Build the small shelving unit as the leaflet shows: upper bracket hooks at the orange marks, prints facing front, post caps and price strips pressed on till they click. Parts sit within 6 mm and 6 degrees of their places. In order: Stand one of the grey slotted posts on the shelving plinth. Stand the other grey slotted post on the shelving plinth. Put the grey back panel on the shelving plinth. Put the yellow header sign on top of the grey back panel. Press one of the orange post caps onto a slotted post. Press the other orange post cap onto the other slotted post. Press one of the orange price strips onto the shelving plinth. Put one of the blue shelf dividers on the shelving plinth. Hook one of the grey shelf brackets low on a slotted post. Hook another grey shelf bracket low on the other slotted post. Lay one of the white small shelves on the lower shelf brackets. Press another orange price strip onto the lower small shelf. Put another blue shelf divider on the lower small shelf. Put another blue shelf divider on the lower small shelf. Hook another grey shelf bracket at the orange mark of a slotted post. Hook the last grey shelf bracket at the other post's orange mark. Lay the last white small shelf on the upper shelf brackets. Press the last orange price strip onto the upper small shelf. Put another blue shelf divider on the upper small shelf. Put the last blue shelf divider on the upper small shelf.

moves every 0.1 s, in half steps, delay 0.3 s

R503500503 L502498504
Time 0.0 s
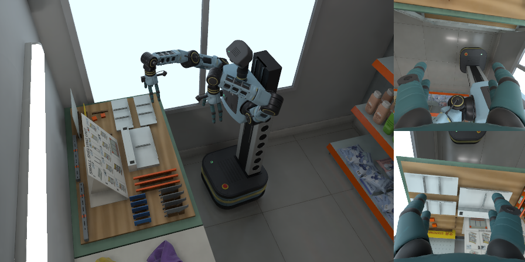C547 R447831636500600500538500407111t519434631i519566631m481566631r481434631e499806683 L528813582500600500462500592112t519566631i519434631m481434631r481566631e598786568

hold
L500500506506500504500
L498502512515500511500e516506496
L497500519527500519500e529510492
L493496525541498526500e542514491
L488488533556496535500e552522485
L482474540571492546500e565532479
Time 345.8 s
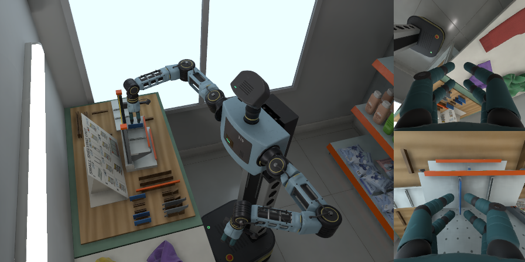C547 R425848599498600494524495403016t518483631i519516631m481516631r481484630e495790635 L543839423489599506452500412015t519515631i519484631m481485631r481516631e626790416

R517484467
R530472438502498499500
R543460411
R551450390
R558446380502498499500
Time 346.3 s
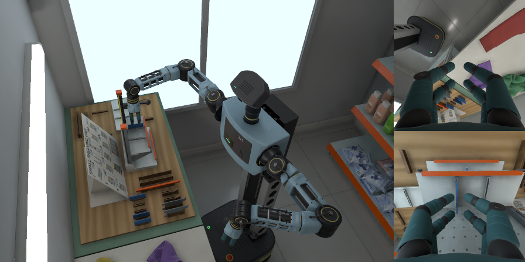C547 R426847596498600494524495403016t518483631i519516631m481516631r481484630e495790635 L543839423489599506452500412015t519515631i519484631m481485631r481516631e626790416

R560446375
R560446373
R556452370501498497500e439508447 Le501500502
R553462367
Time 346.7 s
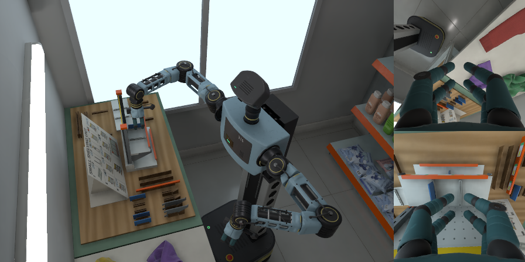C547 R434839579498600496525496403016t518483631i519516631m481516631r481484630e492791633 L544839423489599506452500412015t519515631i519484631m481485631r481516631e626790416

R547476363
R541494359502498499500
R532516359
R522536361
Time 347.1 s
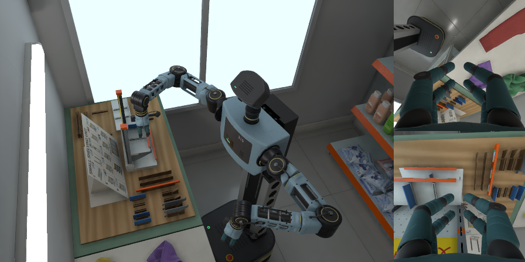C547 R443832557499600497526497404016t518483631i519516631m481516631r481484630e483793625 L543839423489599506452500412015t519515631i519484631m481485631r481516631e626790416

R514556366
R506572374500498500500
R497582380500498500500
R493590384
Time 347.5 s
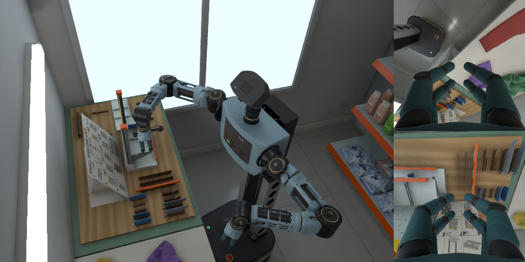C547 R448835534499600498527498404016t518483631i519516631m481516631r481484630e472795609 L544839423489599506452500412015t519515631i519484631m481485631r481516631e626790416

R490594387
R488598388e493532390
R487598391499498503500
R486598389
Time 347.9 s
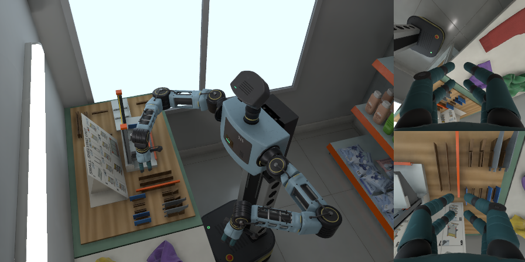C547 R447848514500600499527499404016t518483631i519516631m481516631r481484630e466801591 L544839423489599506452500412015t519515631i519484631m481485631r481516631e626790416

R487596391501498502500
R488594394
R489582407
R491568426
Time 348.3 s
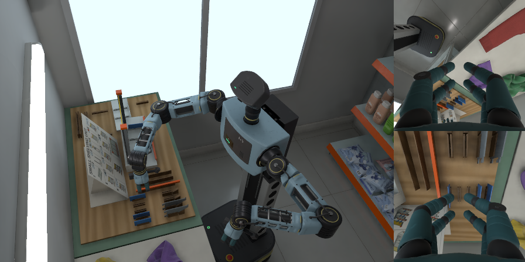C547 R445864495501600500528500404016t518483631i519516631m481516631r481484630e466806572 L544839423489599506452500412015t519515631i519484631m481485631r481516631e626790416

R494548450
R496526474
R497512493
hold
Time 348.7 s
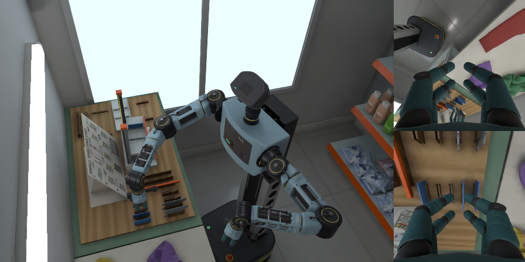C547 R444877480501600501528501404016t518483631i519516631m481516631r481484630e472811552 L544839423489599506452500412015t519515631i519484631m481485631r481516631e626790416

hold
hold
hold
hold
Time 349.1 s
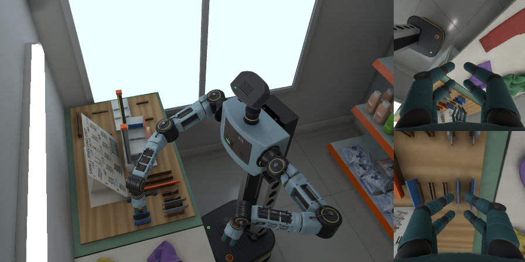C547 R443879478500600500528500404016t518483631i519516631m481516631r481484630e474812547 L544839423489599506452500412015t519515631i519484631m481485631r481516631e626790416

hold
R500500506
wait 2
R500498504
hold
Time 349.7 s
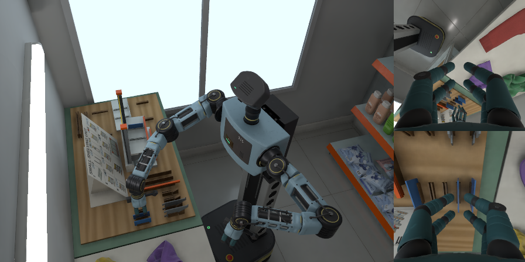C547 R443879478500600500528500404016t518483631i519516631m481516631r481484630e474812547 L544839423489599506452500412015t519515631i519484631m481485631r481516631e626790416

hold
R502512504
R502528504
R502542506
R502548506
R502546504500500500500
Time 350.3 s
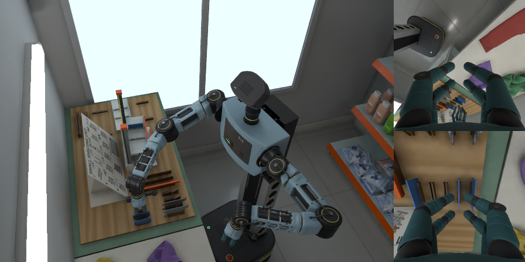C547 R443880478500600500528500404016t518483631i519516631m481516631r481484630e474812547 L544839423489599506452500412015t519515631i519484631m481485631r481516631e626790416

R503540503
R502524504
R503512503
R502504504
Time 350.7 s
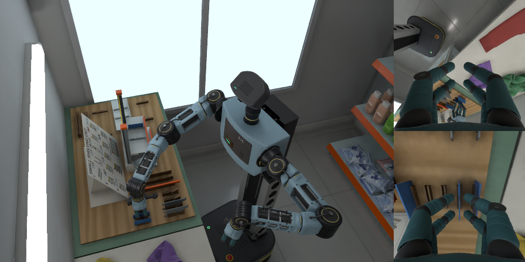C547 R443887478500600500528500404016t518483631i519516631m481516631r481484630e476815545 L544839423489599506452500412015t519515631i519484631m481485631r481516631e626790416

Rt500504500i500496500m500495500r500504500
hold
Rt500504500
Rt500505500i500496500m500495500r500504500
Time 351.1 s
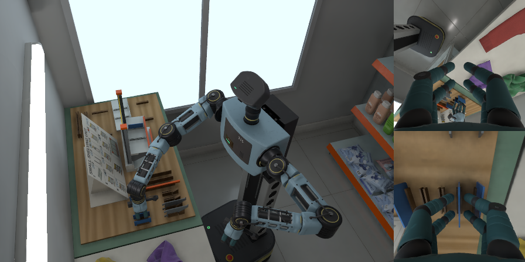C547 R443890478500600500528500404016t518483631i519516631m481516631r481484630e478816544 L544839423489599506452500412015t519515631i519484631m481485631r481516631e626790416

Ri500496500m500495500
Rt500505500r500504500
Rt500505500i500496500m500495500r500504500
Rt500505500i500496500m500499500
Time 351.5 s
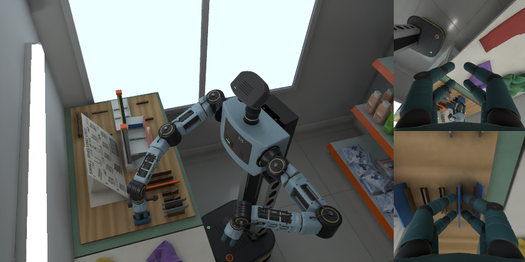C547 R443890478500600500528500404007t518488631i519512631m481511631r481488630e478816544 L544839423489599506452500412015t519515631i519484631m481485631r481516631e626790416

Rt500499500i500501501r500501501
Rt500506497i500492496m500490495r500508496
Rt500512493i500482490m500480489r500517491
Rt500517490i500475485m500474484r500524485
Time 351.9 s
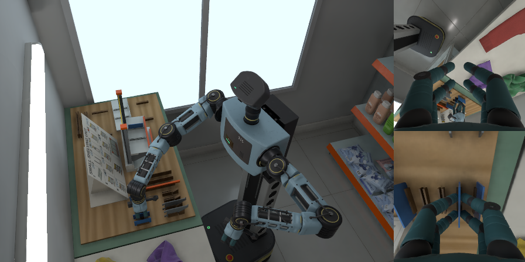C547 R443890478500600500529500404000t518492632i519509631m481508632r481491631e478816544 L544839423489599506452500412015t519515631i519484631m481485631r481516631e626790416

Rt500516491i500477486m500475485r500522487
Ri500478487m500476486
R502496504t500515492
R502482504
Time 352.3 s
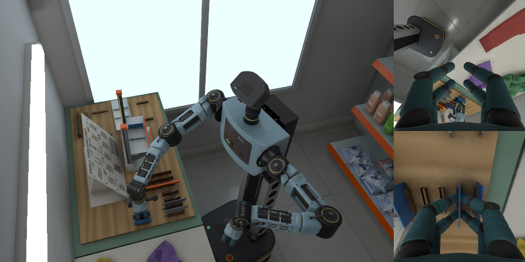C547 R443891478500600500529500404000t518494630i519507630m481506630r481493630e478817544 L544839423489599506452500412015t519515631i519484631m481485631r481516631e626790416

R502468504
R502456504
R502450504
R501450502
R502458504
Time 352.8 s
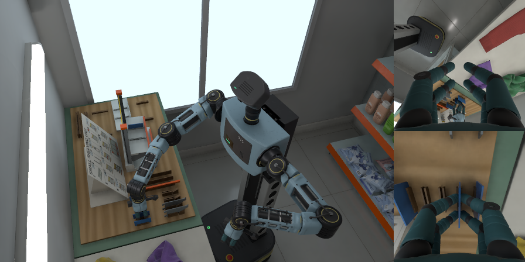C547 R443888478500600500529500404000t518494630i519507630m481506631r481493630e477816545 L544839423489599506452500412015t519515631i519484631m481485631r481516631e626790416

R502472504
hold
hold
hold
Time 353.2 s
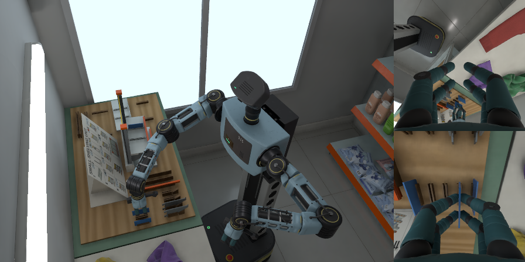C547 R443881478500600500528500404000t518494630i519507630m481506630r481493630e475813547 L544839423489599506452500412015t519515631i519484631m481485631r481516631e626790416

hold
R506488524e486490528
R510476550
R517460582498500501500
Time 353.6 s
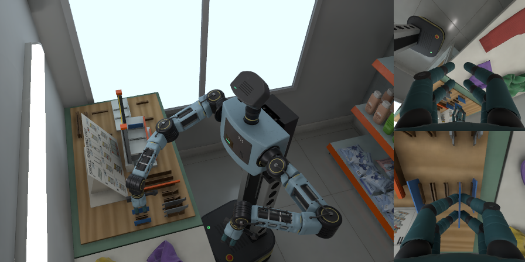C547 R443879478500600500528500404000t518494630i519507630m481506630r481493630e474813548 L544839423489599506452500412015t519515631i519484631m481485631r481516631e626790416

R523450607498502501500
R526442624
R529438631500502500500
R530438633501500502500
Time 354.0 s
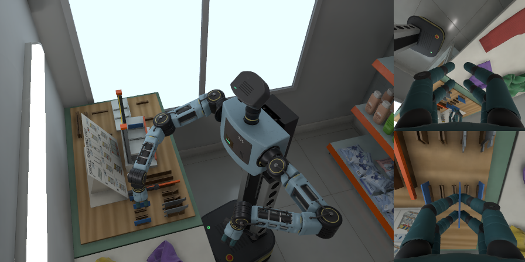C547 R444875486499600500528500404000t518494630i519507630m481506630r481493630e470811556 L544839423489599506452500412015t519515631i519484631m481485631r481516631e626790416

R527438632
R520440635
R512442638502502499500
R500448641500502500500
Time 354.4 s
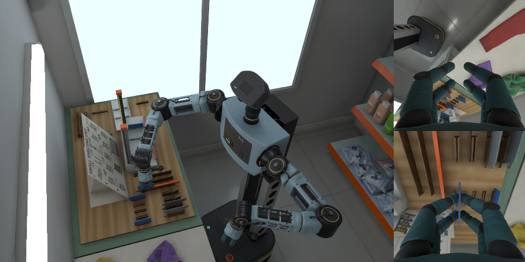C547 R449865507497600498528499404000t518494630i519507630m481506630r481493630e466808580 L544839423489599506452500412015t519515631i519484631m481485631r481516631e626790416

R491452640501502502500
R478458639
R466464638501502502500
R455470636
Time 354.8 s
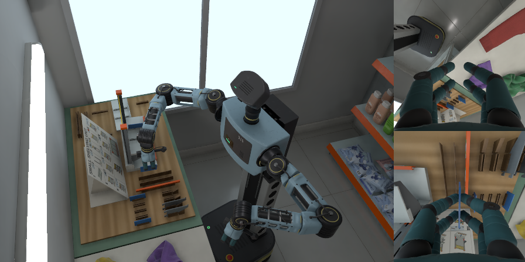C547 R450856528496600497527499404000t518494630i519507630m481506630r481493630e469804602 L544839423489599506452500412015t519515631i519484631m481485631r481516631e626790416

R446474635501502502500
R441478633t500514493i500477487r500522487
R441482629500500504500
R446490614
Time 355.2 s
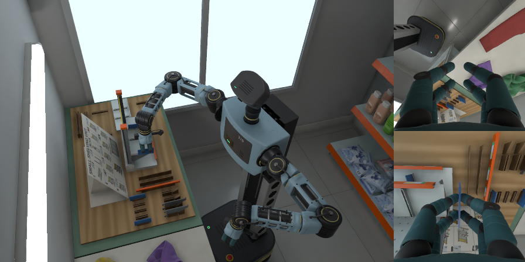C547 R444850550495600497527498404000t518494630i519507630m481506630r481493630e479798619 L544839423489599506452500412015t519515631i519484631m481485631r481516631e626790416

R456502597
R470520573501502502500
R482532551
R491528530
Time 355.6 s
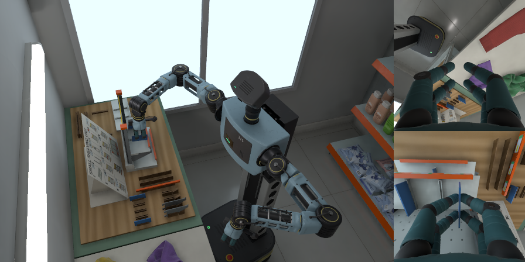C547 R434848570494600496527498404000t518494630i519507630m481506630r481493630e488794629 L544839423489599506452500412015t519515631i519484631m481485631r481516631e626790416

hold
hold
hold
hold
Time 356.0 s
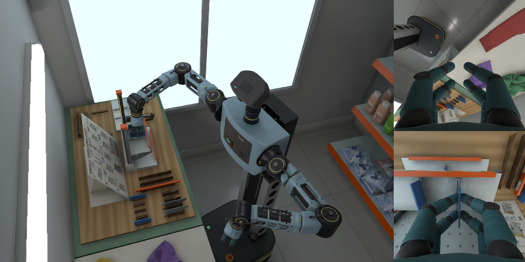C547 R430852578493600496526498403000t518494630i519507630m481506630r481493630e491793632 L543839423489599506452500412015t519515631i519484631m481485631r481516631e626790416

hold
hold
R504498498
R503498497
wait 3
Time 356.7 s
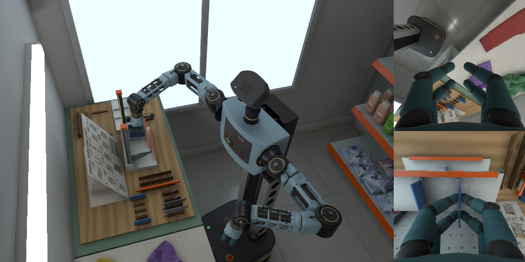C547 R430853579493600497526499403000t518494630i519507630m481506630r481493630e491793632 L543839423489599506452500412015t519515631i519484631m481485631r481516631e626790416

hold
R503504501
R501508502
R500510504
R499510503
R499508503
